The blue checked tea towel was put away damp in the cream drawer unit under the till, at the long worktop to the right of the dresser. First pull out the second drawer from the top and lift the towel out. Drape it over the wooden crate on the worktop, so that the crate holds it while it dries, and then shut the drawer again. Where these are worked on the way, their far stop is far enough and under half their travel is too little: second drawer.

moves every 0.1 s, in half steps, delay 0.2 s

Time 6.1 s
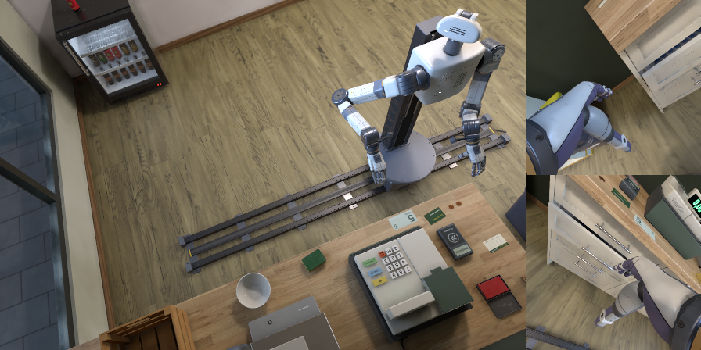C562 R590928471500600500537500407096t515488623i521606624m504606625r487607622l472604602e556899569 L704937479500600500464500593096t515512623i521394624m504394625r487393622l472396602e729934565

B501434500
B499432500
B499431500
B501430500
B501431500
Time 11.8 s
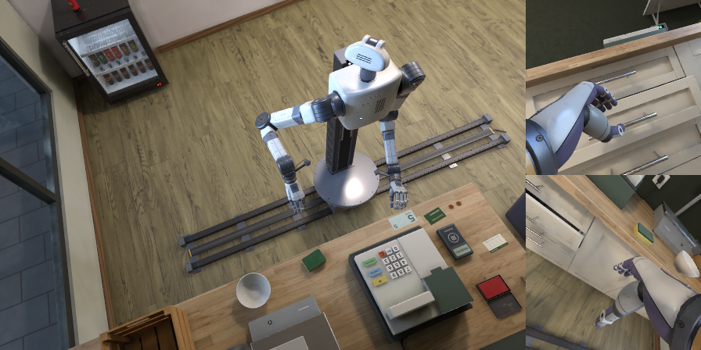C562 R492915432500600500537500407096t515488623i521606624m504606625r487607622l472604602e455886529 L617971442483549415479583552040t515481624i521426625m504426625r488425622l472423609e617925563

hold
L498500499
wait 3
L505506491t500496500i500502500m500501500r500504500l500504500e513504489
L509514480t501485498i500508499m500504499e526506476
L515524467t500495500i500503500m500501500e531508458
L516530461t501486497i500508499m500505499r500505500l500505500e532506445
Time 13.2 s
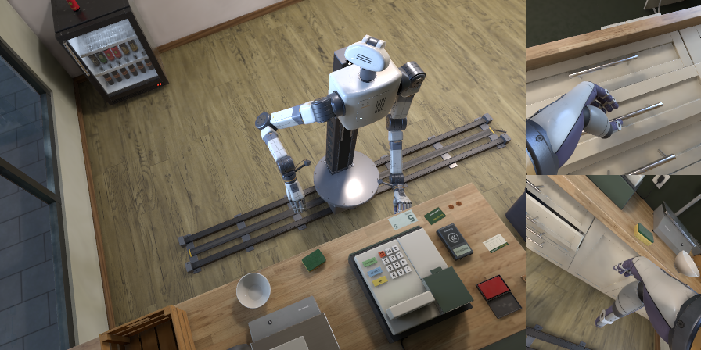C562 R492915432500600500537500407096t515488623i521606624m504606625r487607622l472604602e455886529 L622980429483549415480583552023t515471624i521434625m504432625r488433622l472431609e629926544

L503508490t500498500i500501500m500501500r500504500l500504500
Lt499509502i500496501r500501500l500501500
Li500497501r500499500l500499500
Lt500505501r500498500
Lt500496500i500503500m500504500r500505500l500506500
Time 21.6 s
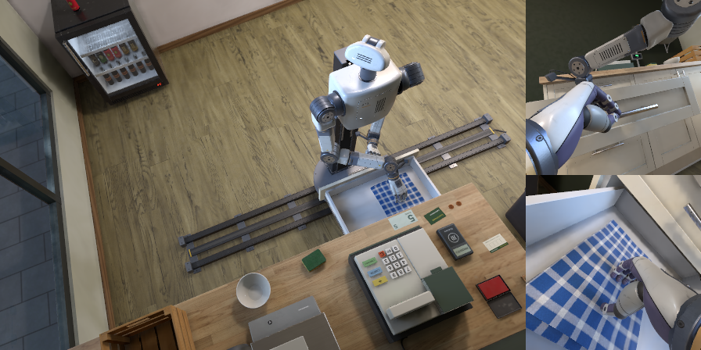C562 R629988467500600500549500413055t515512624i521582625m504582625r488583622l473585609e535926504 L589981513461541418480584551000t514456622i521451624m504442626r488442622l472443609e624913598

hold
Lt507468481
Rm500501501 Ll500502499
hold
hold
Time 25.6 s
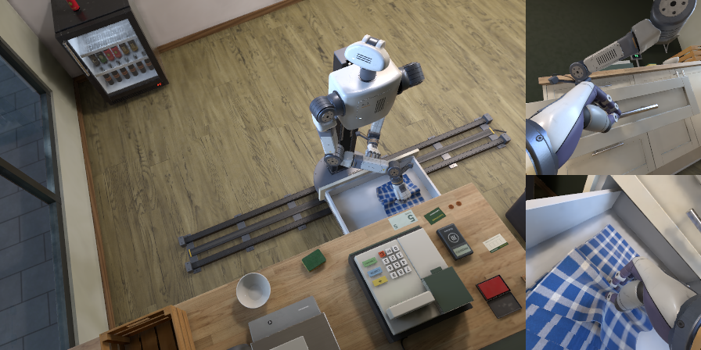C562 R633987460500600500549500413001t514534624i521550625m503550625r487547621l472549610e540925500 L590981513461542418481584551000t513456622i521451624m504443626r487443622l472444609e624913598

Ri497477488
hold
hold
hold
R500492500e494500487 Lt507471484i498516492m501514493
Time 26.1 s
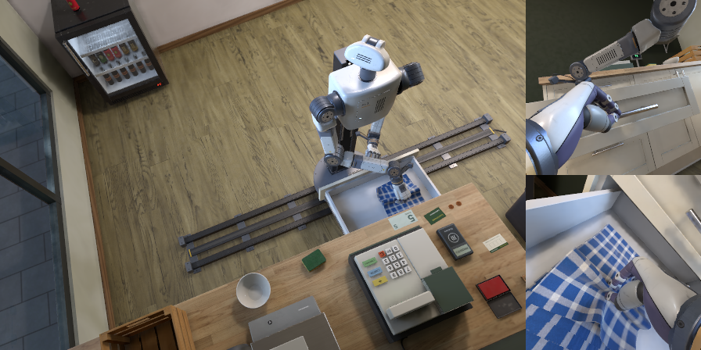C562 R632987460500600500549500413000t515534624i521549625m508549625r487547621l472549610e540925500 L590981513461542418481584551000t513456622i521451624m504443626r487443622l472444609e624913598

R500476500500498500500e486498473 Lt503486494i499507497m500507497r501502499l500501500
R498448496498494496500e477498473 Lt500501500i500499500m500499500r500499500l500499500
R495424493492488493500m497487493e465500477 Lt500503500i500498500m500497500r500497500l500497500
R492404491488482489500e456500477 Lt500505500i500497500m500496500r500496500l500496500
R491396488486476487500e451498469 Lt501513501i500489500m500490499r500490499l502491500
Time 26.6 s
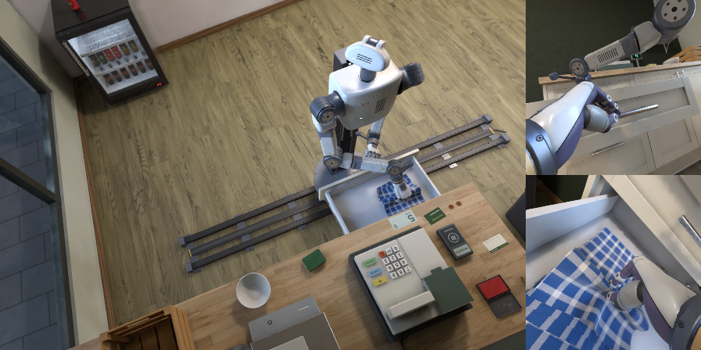C562 R632982460501600499550499414000t515534624i521549625m508550626r487547621l472549610e537924496 L590981513461542418481584551000t513456622i521450625m504442626r487442622l472443610e624913598

R490390485485474486500t506542478e452494463 Lt501513502i500486501m500489499l500490500
R490390485485474486500m500486493e455490458 Lt501510501i500488500m500495499r500495500
R490390485486474485500e459486455 L498494508t501505501i500494500m500501500
R491394488487474486500e463484453 L497490521t501503501
R491392488488476484500e467480449 L496486535i500499500
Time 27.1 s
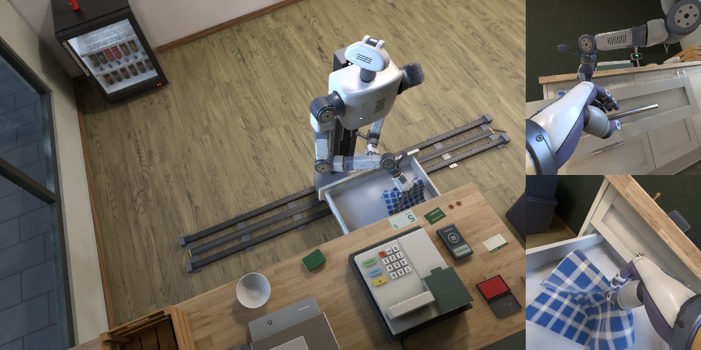C562 R630954456514598487566481427000t515534624i521549625m505550626r487547621l472549610e525923487 L589981513461542418480584551023t514471624i521436625m504430625r487432621l472432610e624913598

R491390488488476484500 L503484543
R491392488490476485500 L518486552
R491390488490476485500 L538490559
R492392491492476486500 L553494561
R493390492493476484500e484458435 L561496558
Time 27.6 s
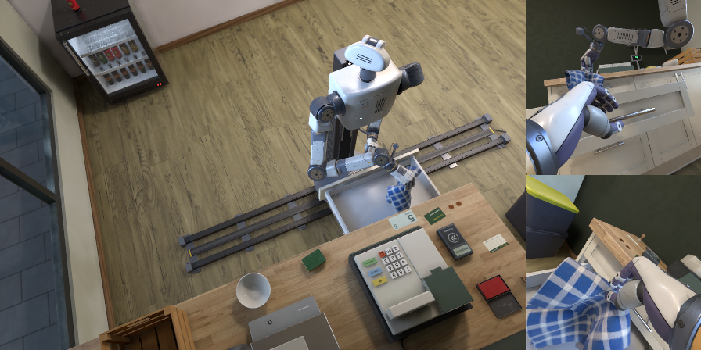C562 R628924452531593482576464446000t515534625i521549625m505550626r487547621l472549610e517918474 L590978522461542418480583551026t515474625i521433625m504433625r487432622l472431610e626908605

R492390491493476484500 L567498555
R490392490495476485500 L569498552
R491392492495478485500 L565500547
R491392492495480485500 L557500542
R490392494495480485500 L544500532
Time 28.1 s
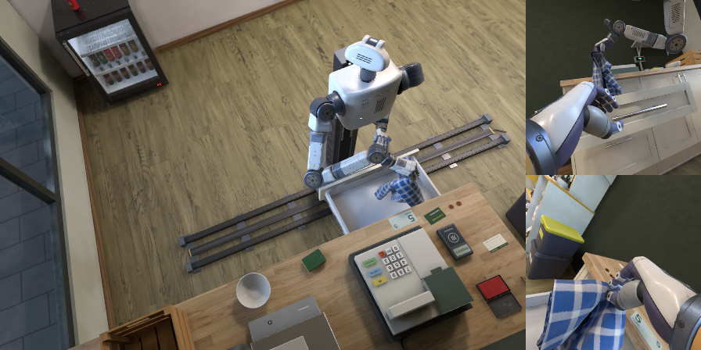C562 R627895450547587484580450467000t515534625i521549625m505550627r487547621l472549610e513907458 L607976538461542418480583551026t515474625i521433625m504433625r487432622l472431610e635903611

R488390493496482486500 L530498520
R483390493496486486500 L516500509
R483392493496488486500
R481392493496490486500
R480392495496494486500
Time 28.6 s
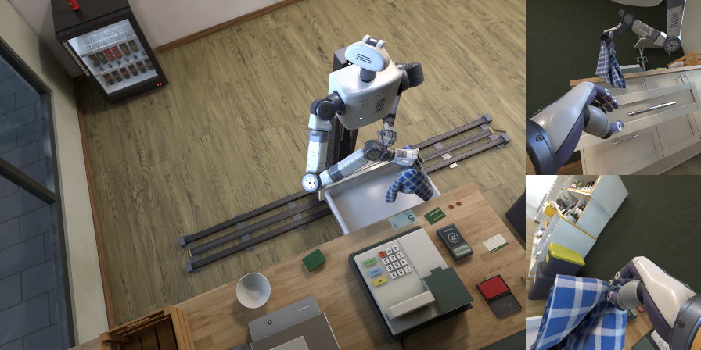C562 R624866449560579489577439483000t515534625i521549625m505550627r487547621l472549610e512893444 L617976545461541418480584551026t515474625i521433625m504433625r487432622l472431610e641901612

R477392496496496486500
R477392496496496486500
R474392494495498488500
R474394494497502489500
R472394496498504487500
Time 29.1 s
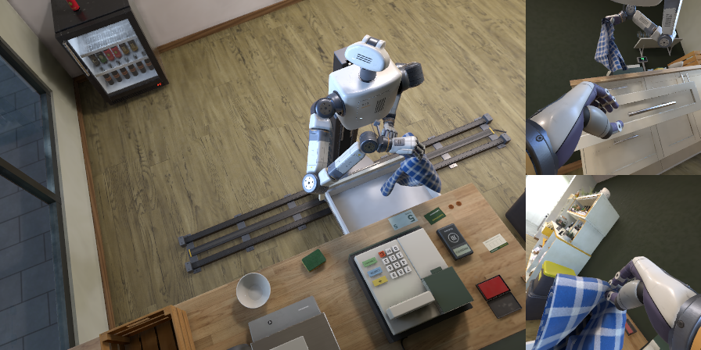C562 R619836447570571490570429490000t515534625i521549625m505550627r487547621l472549610e513878435 L617976545461541418480584551026t515474625i521433625m504433625r487432622l472431610e641901612

R470394496498504487500
R470396496497506489500
R468396495499508490500
R468394495499508490500
R467394497497506489500
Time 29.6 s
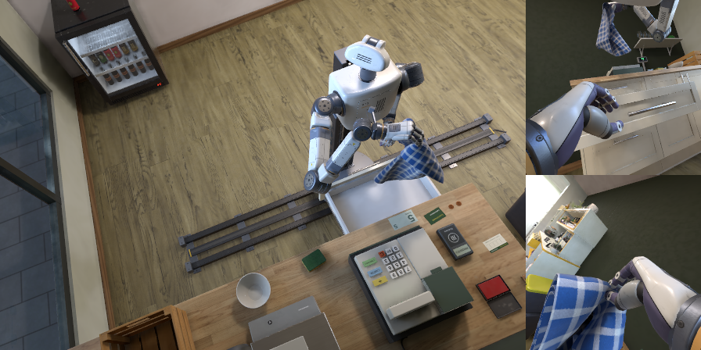C562 R611808446576563486562422490000t515534624i521549625m505550627r487547621l472549610e515861429 L617976545461541418480584551026t515474625i521433625m504433625r487432622l472431610e641901612

R469396498497508489500
R469396498497508489500
R470400496497508489500
R471408497499506490500
R478430499500506493500
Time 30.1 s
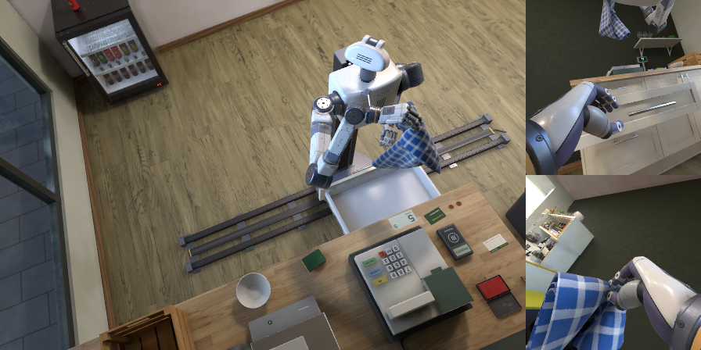C562 R603780445581555479554417487000t515534624i521549625m505550627r487547621l472549610e516842426 L617976545461541418480584551026t515474625i521433625m504433625r487432622l472431610e641901612

R485452498499504495500
R494476499
R498492499
R501500498501500498500
R500500500
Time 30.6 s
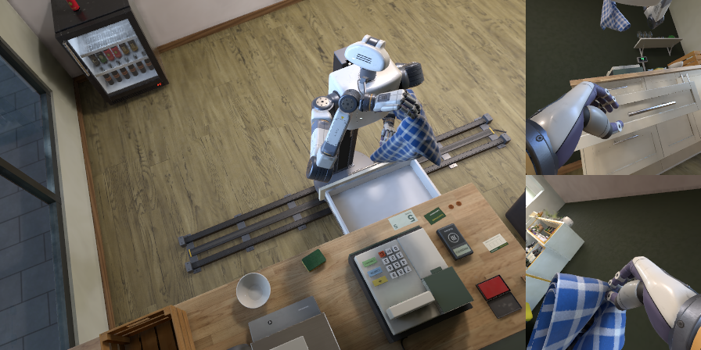C562 R598763444583551476549414486000t515534624i521549625m505550627r487547621l472549610e517830427 L617976545461541418480584551026t515474625i521433625m504433625r487432622l472431610e641901612

hold
hold
hold
R502500501 L502500501
hold
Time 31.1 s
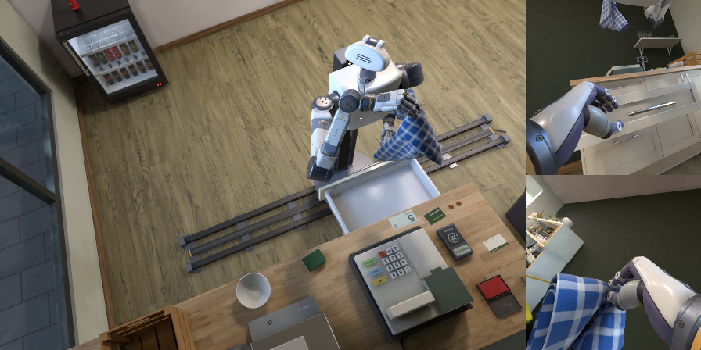C562 R598763444583550476548413485000t515534624i521549625m505550627r487547621l472549610e517830427 L617976545461541418480584551026t515474625i521433625m504433625r487432622l472431610e641901612

hold
hold
hold
hold
hold
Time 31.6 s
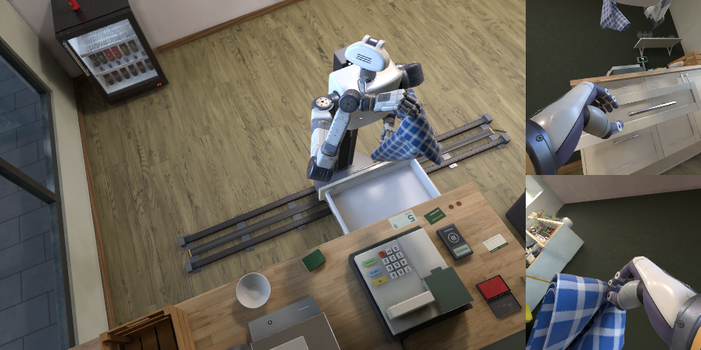C562 R598763444583550476548413485000t515534624i521549625m505550627r487547621l472549610e517830427 L617976545461541418480584551026t515474625i521433625m504433625r487432622l472431610e641901612

hold
hold
hold
hold
hold
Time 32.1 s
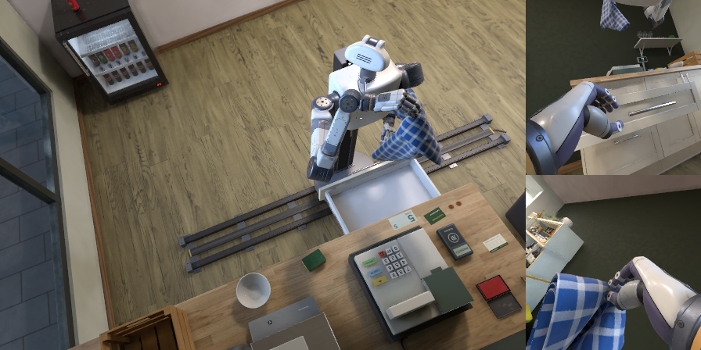C562 R598763444583550476548413485000t515534624i521549625m505550627r487547621l472549610e517830427 L617976545461541418480584551026t515474625i521433625m504433625r487432622l472431610e641901612

hold
hold
hold
hold
hold
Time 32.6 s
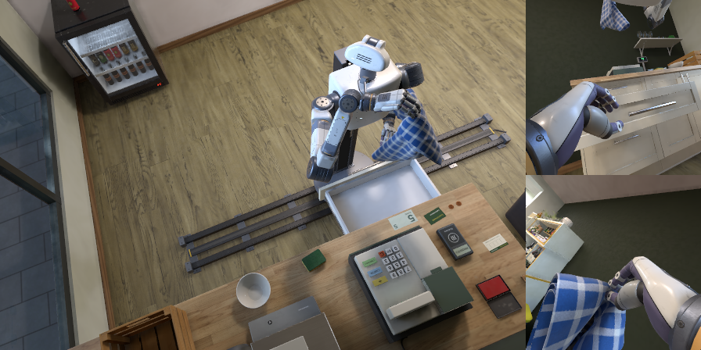C562 R598763444583550476548413485000t515534624i521549625m505550627r487547621l472549610e517830427 L617976545461541418480584551026t515474625i521433625m504433625r487432622l472431610e641901612

hold
hold
B500496500
B500491500
B500486500
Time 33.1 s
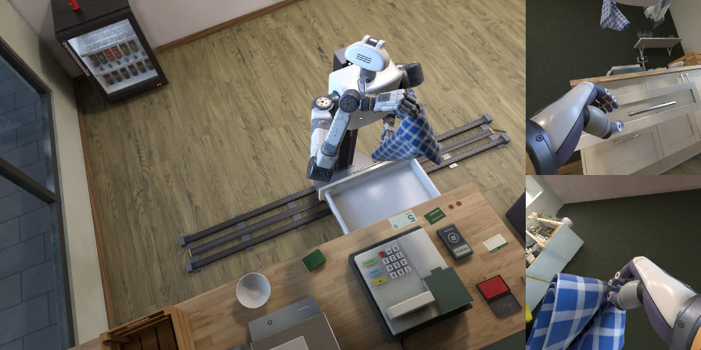C562 R598763444583550476548413485000t515534624i521549625m505550627r487547621l472549610e517830427 L617976545461541418480584551026t515474625i521433625m504433625r487432622l472431610e641901612

B500482500
B500477500
B500472500
B500468500
B500463500
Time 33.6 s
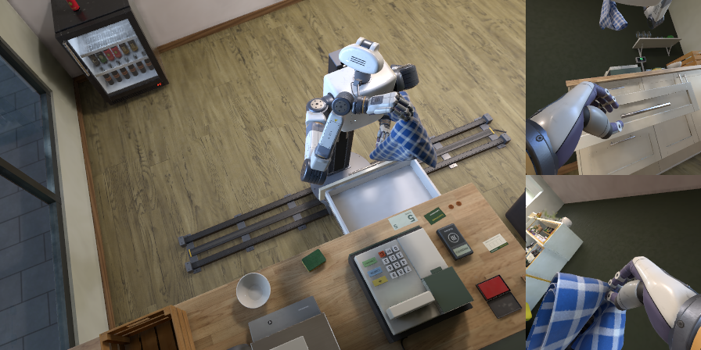C562 R591763441583550476548414485000t515534624i521549625m505550627r487547621l472549610e509830424 L610976542461541418480584551026t515474625i521433625m504433625r487432622l472431610e633901609

B500459500
B500455500
R498500499 B499452500
B499448500
L499500502 B501444500
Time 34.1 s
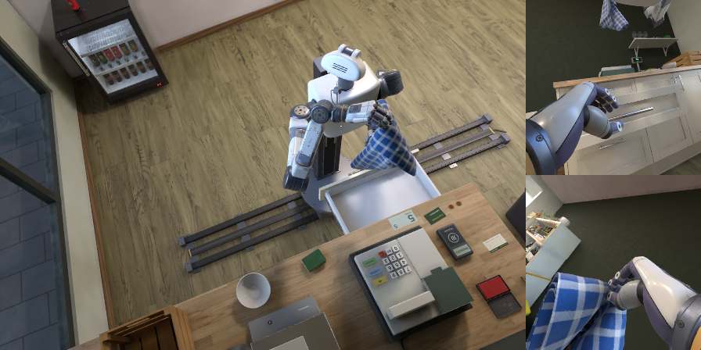C562 R571763433583550476548414485000t515534624i521549625m505550627r487547621l472549610e490830416 L590976534461541418480584551026t515474625i521433625m504433625r487432622l472431610e613901601

B501441500
B499439500
B499436500
B500434500
B500432500
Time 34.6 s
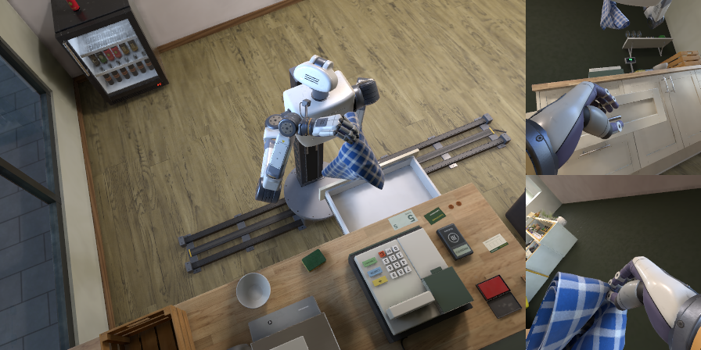C562 R542763421583550476548414485000t515534624i521549625m505550627r487547621l472549610e460830405 L561976523461542418480583551026t515474625i521433625m504433625r487432622l472431610e584901590

B500431500
B500428500
B500426500
B500426500
B500427500
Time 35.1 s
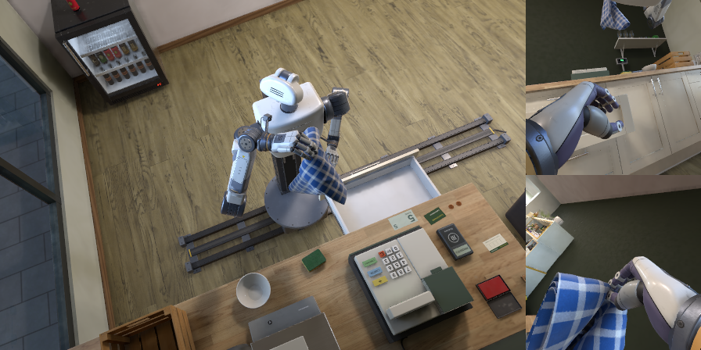C562 R507763408583550476548414485000t515534624i521549625m505550627r487547621l472549610e425830391 L526976509461541418480584551026t515474625i521433625m504433625r487432622l472431610e549901576

B500426500
B500426500
B500428500
B500429500
B500430500
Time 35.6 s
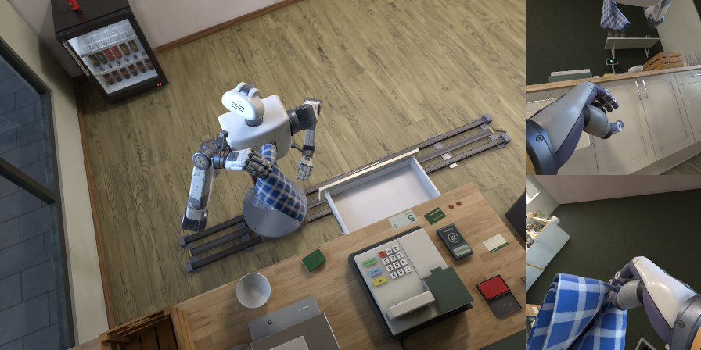C562 R468763393583550476548414485000t515534624i521549625m505550627r487547621l472549610e387830376 L487976494461541418480584551026t515474625i521433625m504433625r487432622l472431610e511901561

B500431500
B500433500
B500435500
B500438500
B500440500
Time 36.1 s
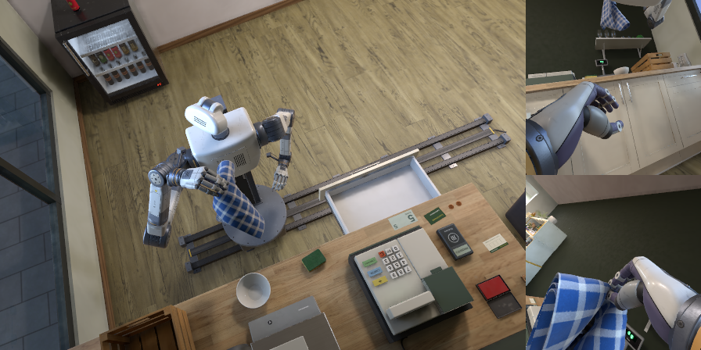C562 R432763379583550476548413485000t515534624i521549625m505550627r487547621l472549610e351830361 L451976480461541418480584551026t515474625i521433625m504433625r487432622l472431610e475901547

B500443500
B500446500
B500450500
B500453500
B500458500
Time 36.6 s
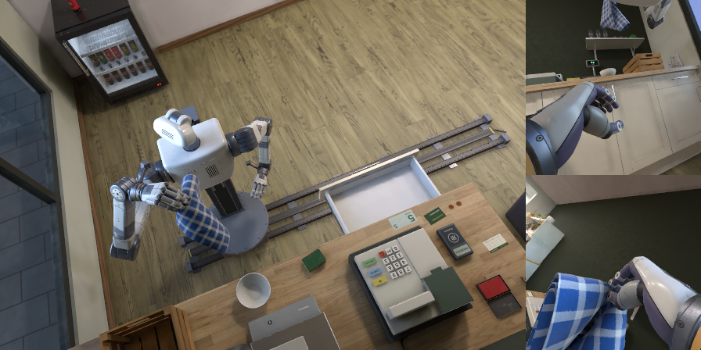C562 R402763367583550476548413485000t515534624i521549625m505550627r487547621l472549610e321830350 L421976468461542418480584551026t515474625i521433625m504433625r487432622l472431610e444901535

B500462500
B500467500
B500471500
B500475500
B500480500
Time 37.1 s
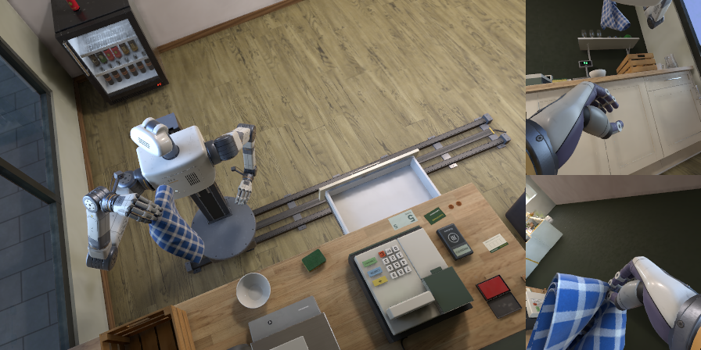C562 R381763358583550476548413485000t515534624i521549625m505550627r487547621l472549610e300830341 L400976460461542418480584551026t515474625i521433625m504433625r487432622l472431610e423901527

B500485500
B500490500
B500495500
hold
hold
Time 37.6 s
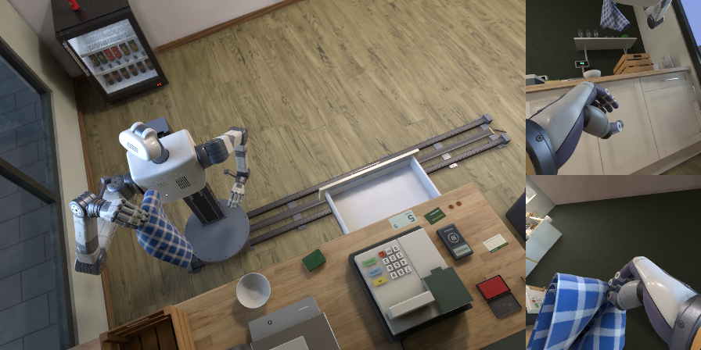C562 R371763355583550476548413485000t515534624i521549625m505550627r487547621l472549610e290830337 L390976456461542418480584551026t515474625i521433625m504433625r487432622l472431610e414901523

hold
hold
hold
hold
hold
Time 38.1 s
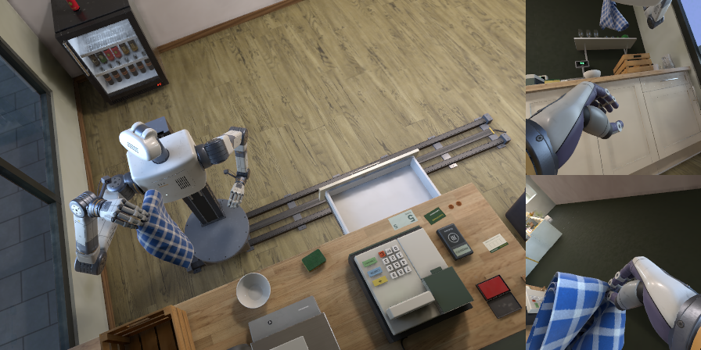C562 R371763355583550476548413485000t515534624i521549625m505550627r487547621l472549610e290830337 L390976456461541418480584551026t515474625i521433625m504433625r487432622l472431610e414901523

hold
hold
hold
hold
hold
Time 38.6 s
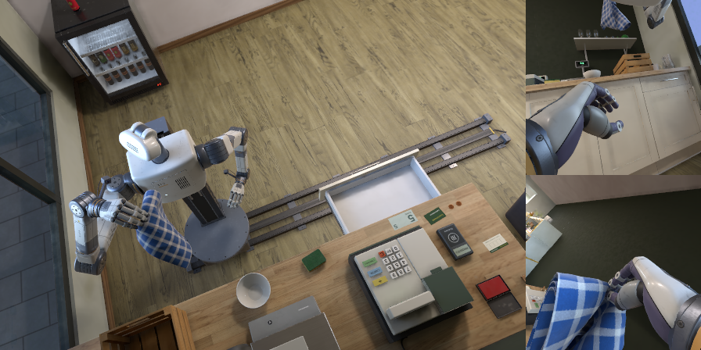C562 R371763355583550476548413485000t515534624i521549625m505550627r487547621l472549610e290830337 L390976456461541418480584551026t515474625i521433625m504433625r487432622l472431610e414901523

hold
hold
hold
hold
hold
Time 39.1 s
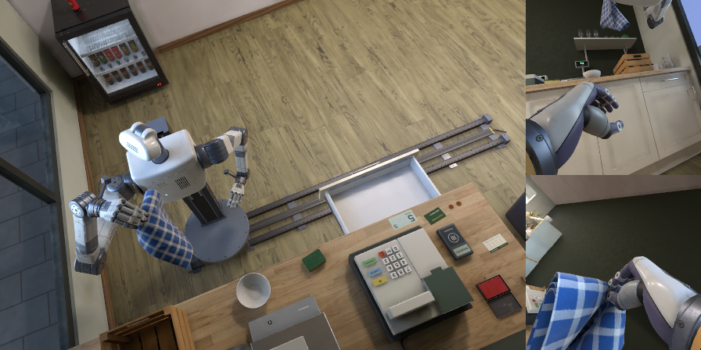C562 R371763355583550476548413485000t515534624i521549625m505550627r487547621l472549610e290830337 L390976456461541418480584551026t515474625i521433625m504433625r487432622l472431610e414901523

hold
hold
hold
hold
hold
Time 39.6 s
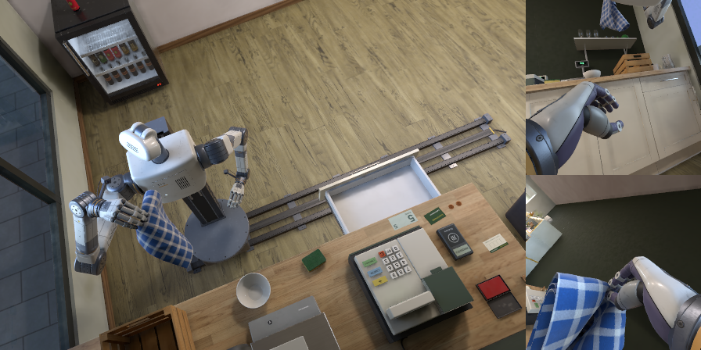C562 R371763355583550476548413485000t515534624i521549625m505550627r487547621l472549610e290830337 L390976456461541418480584551026t515474625i521433625m504433625r487432622l472431610e414901523

hold
hold
hold
hold
hold
